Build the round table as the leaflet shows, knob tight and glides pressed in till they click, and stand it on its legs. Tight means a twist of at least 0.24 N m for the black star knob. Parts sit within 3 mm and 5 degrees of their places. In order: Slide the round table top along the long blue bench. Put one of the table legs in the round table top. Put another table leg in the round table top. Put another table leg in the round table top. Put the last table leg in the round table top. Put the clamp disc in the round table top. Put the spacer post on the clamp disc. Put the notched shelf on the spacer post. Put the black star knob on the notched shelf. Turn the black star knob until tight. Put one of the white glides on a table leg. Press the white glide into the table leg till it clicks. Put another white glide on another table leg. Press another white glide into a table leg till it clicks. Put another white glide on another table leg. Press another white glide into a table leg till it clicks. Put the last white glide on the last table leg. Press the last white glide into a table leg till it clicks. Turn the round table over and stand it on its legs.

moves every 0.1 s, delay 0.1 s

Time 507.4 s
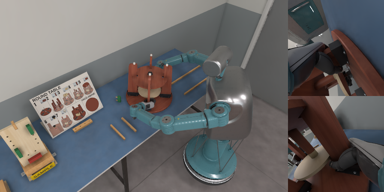C544 R518789589501534406400501500019t516529624i521564625m504564626e610751634 L516790540499533594400499499021t515472624i521435625m504437626e542751452

Rt500498500i500496500m500500499 Lt500497501i500499500m500501500
Ri500496500 Lt500496500
Rt499500500i501500500m500498499 Lt501494498i500505499m500504498
Rt501513497i500494498m500495499 Lt502483494i500513496m501509496
Rt502524492i499487495m500492497 Lt503473489i499519493m501513495
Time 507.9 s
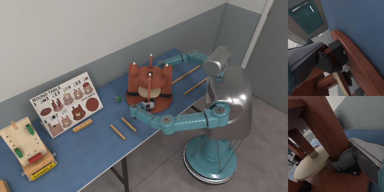C544 R518789589500534406400501500018t515529624i521561626m504564625e610751634 L516790540499533594400499499018t515469625i521435625m504438626e542751452

Rt503529488i499481492m501489496 Lt505473489i499520493m501513495
R501499498499499500500m501489495 L499499502500500499500
R501495499496499501500i499481492m501488496 L499496501503500499500
R501489500494500501500 L499490501505500499500
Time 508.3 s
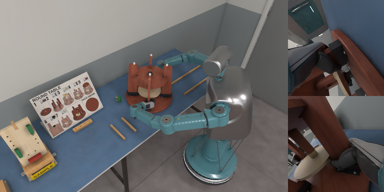C544 R518789589501534406400501499012t515534623i522559625m505563625e610751634 L516790540499533594400499500012t514466623i521438625m505440626e542751452

R501482500493500501500i497481492 L499483500506500500500t505474489
R501473500494500501500 L499475500506500500500
R501467500495499502500 L500469499
R501470501 L501471498503499499500
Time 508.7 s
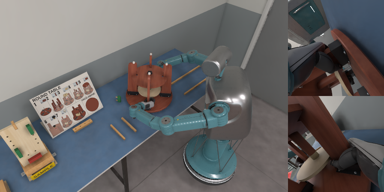C544 R518783589500526403400501500012t513534624i520559625m505562626e611750635 L515784540500526597400500500012t517466624i521438625m506441626e541751450

hold
R501492500
hold
R501495501
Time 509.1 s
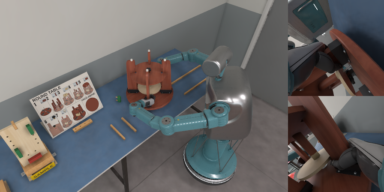C544 R518778589501525403400500499011t513534624i520559625m505562625e611749635 L515779540500525597400501500011t518466624i521438625m506441626e541749448

R502494501 L501494499501500501500t500474488
R503488500500501504500 L501488498501500503500
R504482500500502507500 L500482498501501506500
R506475499500502510500 L500475497501501509500
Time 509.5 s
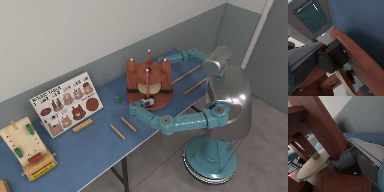C544 R518776589499524403400497500011t513534624i519559625m505561625e613748636 L515777540500524597400498501011t518466624i521438625m506441626e541748448

R506471499501502512500t505528488m499491496 L500471497501502512500t498475489m499512494
R508466498502503516500 L500467496502503515500
R509464497502504519500 L500465496503504518500
R510465497502505520500 L500465496503504519500t498473488i500517493m498514493
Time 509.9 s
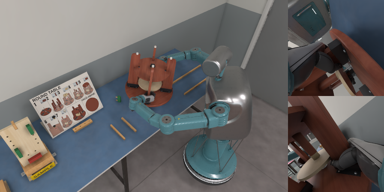C544 R520765588491526404402479504011t513534624i519559625m504561625e620747639 L515767540500523597402479505010t518465623i520440625m507440626e539740444

R510467497502505520500 L499467497503504519500
R510470497502504520500 L499470497504504518500
R509472497503504520500 L499472497504504518500e500481493
R509474497504504519500 L498474498505504518500t504473488i499518493m499515494e500482494
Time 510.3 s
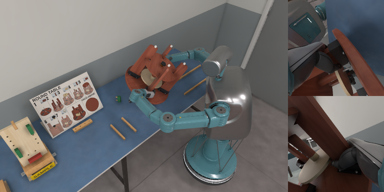C544 R523755587478525406411455509011t511534623i520558625m504563626e625749640 L514756539501519598411455509010t515465623i521440625m506438627e539734442

R509475497504503519500 L498475498505504518500
R509478497505503519500 L498478498505504518500
R509480496505503519500t509528488i500484493m501489495 L498480498505505518500
R509483497506503518500 L498483499505505518500
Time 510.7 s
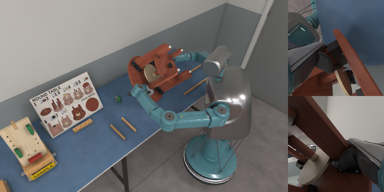C544 R525745586463521409430429512011t510534623i520558625m504563626e629755639 L513747539502512599430429511011t514464623i519439625m507437627e540727438

R508486497506503518500 L498485500505504517500
R507488497507503518500 L499488500505504517500
R506490497507502518500 L499490499505503518500
R505493498508501517500t510529487 L500492499506502518500
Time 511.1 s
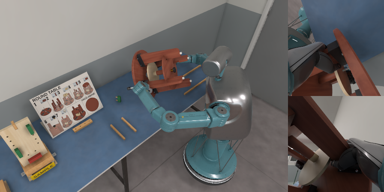C544 R527742586453516413450414511011t511533623i520557625m505563625e629759637 L512743539506507600449414508011t514464623i519439625m507437627e540726436

R504495499508500517500 L501494499506502517500
R503497499508499517500 L501495500505501517500
R502497499508499517500 L501495500505500518500
R502495499509499517500 L502494499505500518500
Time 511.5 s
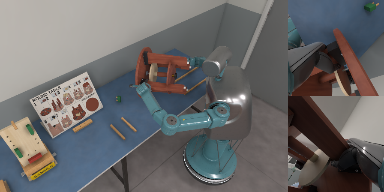C544 R528740585448510415476403503011t511533623i520557624m505563625e626765634 L511741539507499600475403501011t513464623i519439625m507437627e541727431

R502492499509500517500t511529487 L502491499505500518500e504497489
R502484499508500517500 L502482499505500518500e504493490
R502477499508500517500 L502474500505500518500e504491491
R502472499509500517500 L501470500505500518500e503490494
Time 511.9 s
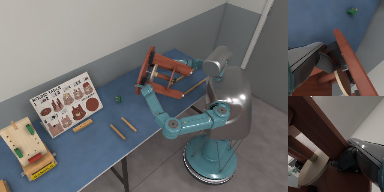C544 R528738585446503416504400494012t512533624i520557624m505562625e620768631 L511739539508492599502400491010t513463623i519439625m506437627e543727426

R501471499509500516500 L501469500505501518500e503490495
R501472499508500516500 L501469500505501518500e503491495
R502473499508501516500 L501471500505501518500e502493496
R503476499509502516500 L500474500506501518500e501496498
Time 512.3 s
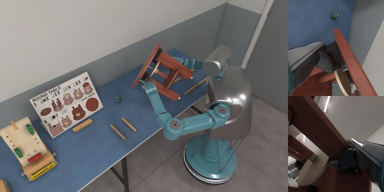C544 R528726585446495416534407484012t513533624i520557624m505562625e610765628 L511727539513485598532407481010t513463623i518439625m506437627e544724422

R503478498509504516500 L499476501506502518500e501499498
R504481498509505516500 L498478501506503517500e500503500
R504484497508505516500 L497480501506503517500e499507502
R504487497509505516500 L497484502507504518500e498511503
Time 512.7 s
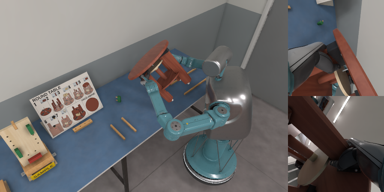C544 R529719585444489418556422473012t515533624i520557624m505562625e606762627 L510719539521480596554421471010t512464623i518439625m506437627e544727422

R504489497509506516500 L497486502508504518500
R504491497509506516500 L498488502508504517500
R504493497509506516500t504529488i500486494 L498489502508504517500
R504496497509506516500 L498492502509504517500
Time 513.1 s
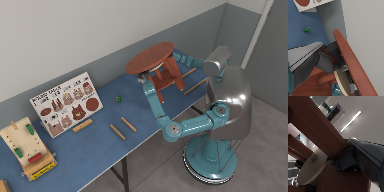C544 R530716584443483420572442461012t517533624i521557624m505562625e603760627 L508716540533477591569440460010t512464623i518439625m506437627e543735425

R504498497509506516500 L498495503510504517500
R504499497509506516500 L499496503510504517500
R504501497509506515500t501529488i498486494 L499498503510504517500
R504503497509505514500 L500500503510504515500
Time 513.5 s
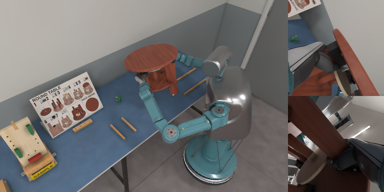C544 R531716584442479421579464451012t518533624i522557625m505562625e603759627 L507716540543476587578462450010t512464623i518439625m506437627e543745429

R503506497508505512500 L500504502509504513500
R503507498507504510500 L501505502508504511500
R503507498506504509500t499529488 L502505502507503509500
R503506498505503508500 L502504501506503508500
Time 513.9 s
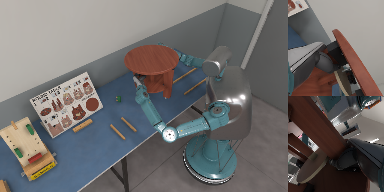C544 R532721583441477422581487443012t519533624i522558625m505563625e604759628 L506720541554476581580485442010t513464623i518439625m505438627e545759439

R502506497504502506500 L502504501506502507500
R502504498503502505500 L502502501505502505500
R502502498502502504500t498528487 L503501501504502504500
R502500498 L503499501503501503500
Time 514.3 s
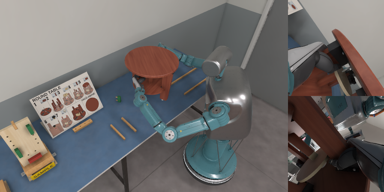C544 R532724583441476423580497440011t519534624i522559625m505562625e605759628 L505724541557476578580495440010t513464623i518440625m505438627e546763443

R502499498501501502500 L503498500502501502500
Rt497527488
hold
Rt496527487 Lt504472488m499514494
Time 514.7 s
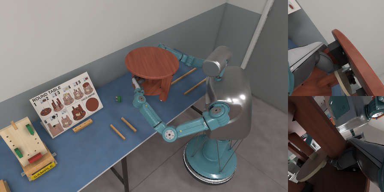C544 R533726583441476423579501439011t519534624i522559625m505562625e606760628 L505725542559476577580499439010t514465623i518440625m505439627e547764444

hold
hold
Rt495527488
hold
L503496500
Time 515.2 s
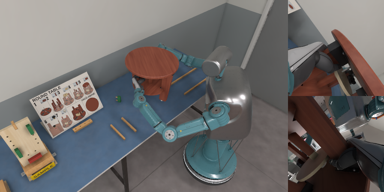C544 R533725583441476423579500439011t519534624i522559625m505562625e606760628 L505725542559476577580499439010t513465624i517440625m504439627e547764444

Rt494527487m500490496
hold
hold
Rt494527488 Lt504472487i503518493m501513494
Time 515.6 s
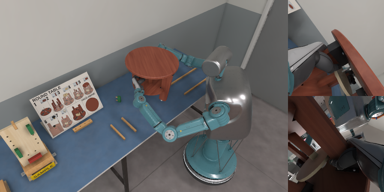C544 R533725583441476423580500439011t518534623i522559625m504562625e606760628 L505725542559476577579499439010t513465624i517440625m504439627e547764444

hold
R501498499 L503498500
R501501499500500499500t493527488 L503502500
R501504499 L503506500501500499500
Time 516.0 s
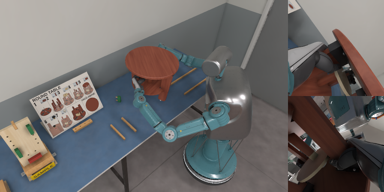C544 R533726583441476423580500440012t517534623i522559625m504563625e606760628 L505726542559476577579499439010t513465624i519440625m505439627e547765445

R501505499501501499500 L503507500
R501505498501501499500 L503507499501500499500
R501504498500501498500 L503506499
R501504498 L503505500501501499500
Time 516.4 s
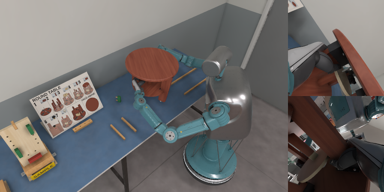C544 R533729583441478422580500440012t516534623i522559625m504563625e606761628 L505730542558474577580497439011t513465624i519440625m505439627e548767445

R501504499 L503505500
R501503499501501500500 L503504500501500500500
R501503499t493527488 L503503500
R501503499 L503503500
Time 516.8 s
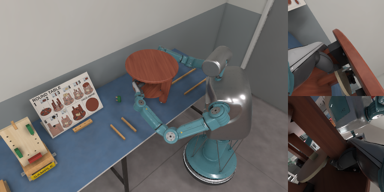C544 R533732583441479422580498440012t516534623i522559625m504563625e607762628 L505733542558473577579497439010t513465624i519440625m505439627e550770445

R501504499 L503503500
R501503499 L502503500
hold
Lt501471487m499512495
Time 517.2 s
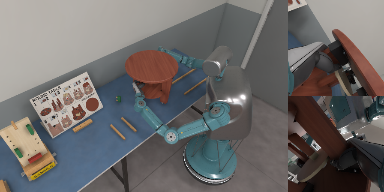C544 R533734582441479422580498439012t514534624i521559625m504562625e607763628 L505734541557472577580497440010t515465624i520440625m506439627e550771445

hold
hold
R500497499500500500500 L501497500500500500500
hold
hold
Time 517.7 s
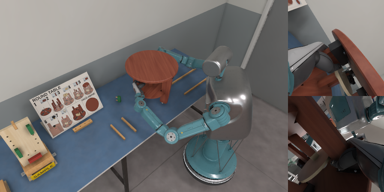C544 R532734582441479422580497440011t513534623i521559625m504562625e607763628 L505734541557472577580497440010t514465624i520440625m505439627e550771445

hold
R501496499500500500500 L501496500500500500500
hold
hold
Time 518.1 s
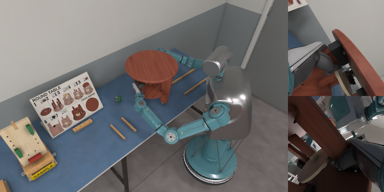C544 R532734582441480422580497440011t513534623i522559625m504563625e607763628 L505734542557472577580496440010t514465624i520440625m505439627e550770445

R501497499 L502497500
R501496499500500500500 L502496500500500500500
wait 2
Lt501470486m500511495
hold
R501499499t498514495i500492497m500495498 L501499499t500484494i500509497m500506498
Rt499500500i500499500m500499500 Lt500501500i500500501m499500500
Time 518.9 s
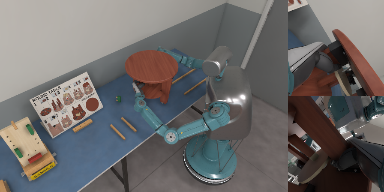C544 R532734582441480422580496441012t513534623i522559625m504563625e607763628 L505734542557472578580495440010t514465624i520440625m506439627e550770445

Rt500499500i500501500m500501500 Li500499500m499499500
Rt499499500i499502500m500502500 Lt500501500i501499500m500499500
Rt498499500i500502500m500502500 Lt501501500i500500499m500498500
Rt498498500i500503500m500503500 Lt501502500i500500499m500497499
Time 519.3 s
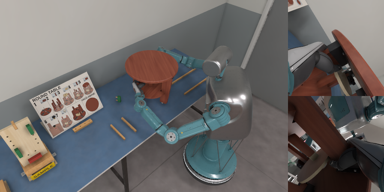C544 R533734582441479422580496440017t514531624i522561625m504565625e607763628 L505734541557472577580496440016t513468624i519436626m505437627e550770445

Rt499492500i500508500m500507500 Lt502509500i500493499m500490498
Rt500491500m500505500 Lt502511500i502491499m499490498
Rt500491500i499506500 Lt501507500i502492500m499492498
Rt501495500 Li501498500
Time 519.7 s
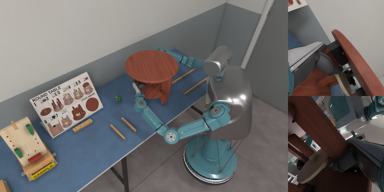C544 R533734582441480422580497440032t514522624i521569625m504570625e607763628 L505734541557472577580496440035t515477624i521427625m505427625e550770445

R502502503t501500500 L499503499i500502501m499498500
R506505508501501502500t501502500 L497508494500501501500t500499500m499499500
R512506517501502502500t501503500 L492510486i500502500m499500500
R519505528 L484509476m498502500
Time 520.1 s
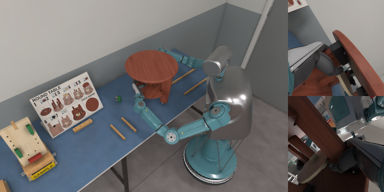C544 R535736586440479423579498439033t515523624i521570625m504570625e610763629 L504736539558473577579497439034t515477624i521429625m504425624e551771445

R524504536 L477504467m499503501
R527503539 L476501464m500503501
R530502534 L476502464
R535502526 L476502464
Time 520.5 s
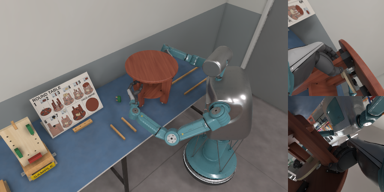C544 R546737601440479423579498439032t515524624i521570625m504570625e620761634 L494738524558473577579497439032t515476624i521430625m503429625e549768441

R541501518 L476501464m501501500
R545500511 L476500464
R544500505 L481500472
R539500503 L490499486
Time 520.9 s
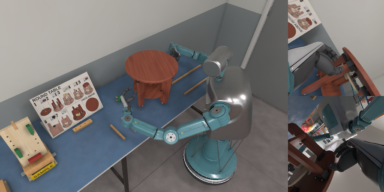C544 R562738606439479423579498438031t515524624i521570625m504570625e634758638 L485738511558473577579497439032t515476624i521430625m504430625e547763441

R535499503
R533499502e533484502 L500500500
R533499502e529504495
R532500503e525518490
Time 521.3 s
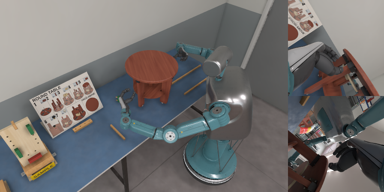C544 R576737607440479423579498439031t515524624i521570625m504570625e651750641 L484738509558473577579497439032t515476624i521430625m504430625e545760441

R522501503e516514492
R509500501
hold
hold
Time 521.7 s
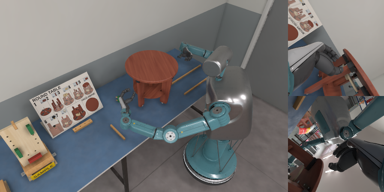C544 R584737608440479423579498439031t515524624i521570625m504570625e658755638 L484738509558473577579497439032t515476624i521430625m504430625e545760441

hold
hold
hold
hold
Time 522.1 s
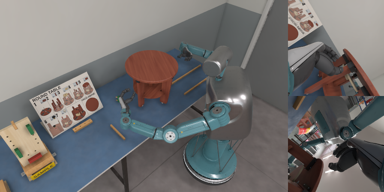C544 R584737608440479423579498439031t515524624i521570625m504570625e658755638 L484738509558473577579497439032t515476624i521430625m504430625e545760441

hold
hold
hold
hold
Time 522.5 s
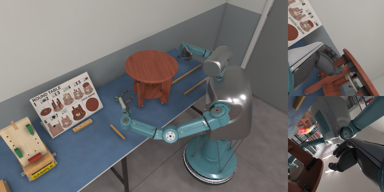C544 R584737608440479423579498439031t515524624i521570625m504570625e658755638 L484738509558473577579497439032t515476624i521430625m504430625e545760441

done
